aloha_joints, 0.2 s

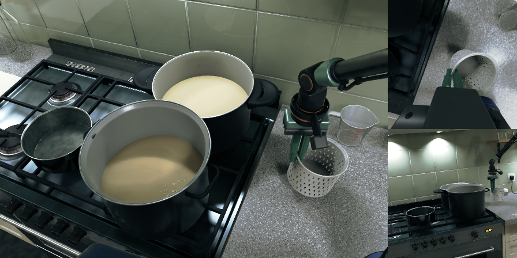R joints -8 4 130 45 34, 313 46 123, 0 0 -100, -43 -90 0, 5. Camera -46 375 751, 64 -17 -75, -35 -93 -8
[-0.145, 0.078, 2.272, 0.789, 0.585, 0.06]

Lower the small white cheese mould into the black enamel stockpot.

[-0.186, 0.041, 2.218, 0.879, 0.643, 0.07]
